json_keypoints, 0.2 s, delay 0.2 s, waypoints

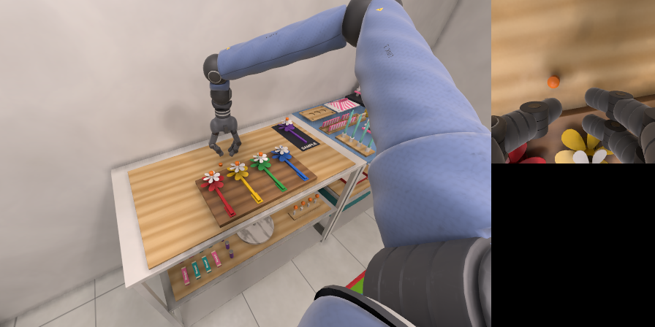R 809 -302 97, -1 0 -100, -21 -98 0, 22, tips 0 -23 177, 15 21 178, -15 21 178. Base. Head -28 41. Camera 131 -45 659, 66 -35 -66, -47 -89 0
{"arm": {"points": [810.7, -301.8, 217.0, 813.6, -281.2, 97.0, 804.9, -321.9, 97.0], "thumb": [0.0, -23.1, 177.1], "index": [15.2, 21.2, 178.0], "middle": [-15.2, 20.7, 178.1]}, "base": [0.0, 0.0, 0.000], "head": [-0.484, 0.718]}

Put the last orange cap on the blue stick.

{"arm": {"points": [828.9, -272.2, 176.2, 832.8, -252.0, 56.2, 823.9, -292.7, 56.3], "thumb": [0.0, -23.3, 176.7], "index": [15.2, 21.4, 178.0], "middle": [-15.2, 20.8, 178.1]}, "base": [0.1, 0.1, 0.001]}
